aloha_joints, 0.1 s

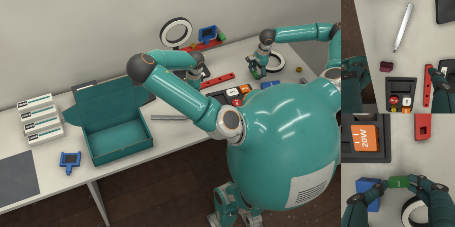R joints 81 66 -73 114 84 -80 68, 424 -199 44, -1 2 -100, 100 -4 -1, 39, tips 0 -28 145, 12 28 146, -12 28 146. L joints 132 73 -120 134 -78 59 69, 343 197 136, 1 0 -100, 99 -11 1, 126, tips 0 75 145, 12 -74 147, -12 -74 146. Torso joints 462. Base. Camera -480 643 1307, 54 -23 -81, -39 -92 0
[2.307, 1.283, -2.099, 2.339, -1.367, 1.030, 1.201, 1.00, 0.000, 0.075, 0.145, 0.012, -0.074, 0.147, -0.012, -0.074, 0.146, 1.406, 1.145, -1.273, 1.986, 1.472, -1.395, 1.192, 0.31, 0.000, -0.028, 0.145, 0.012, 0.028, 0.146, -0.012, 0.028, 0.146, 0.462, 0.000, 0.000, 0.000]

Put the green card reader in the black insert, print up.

[2.302, 1.280, -2.101, 2.337, -1.369, 1.026, 1.199, 1.00, 0.000, 0.075, 0.146, 0.012, -0.074, 0.147, -0.012, -0.073, 0.147, 1.463, 1.156, -1.274, 2.069, 1.518, -1.420, 1.284, 0.19, 0.000, -0.012, 0.140, 0.012, 0.015, 0.142, -0.012, 0.016, 0.143, 0.463, 0.000, 0.000, 0.000]
